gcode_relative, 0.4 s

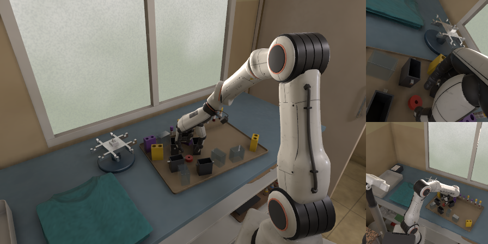R 499 -261 72, 0 0 -100, 86 51 0, 25, tips 21 34 177, 22 99 178, 9 62 106, -14 57 94, -30 56 85. Base. Camera 121 467 709, 42 -74 -52, -87 -50 1

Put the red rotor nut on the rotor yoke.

G91 G1 X0.1 Y-1.2 Z-10.6 A0.0 B0.0 C0.0 S25.0
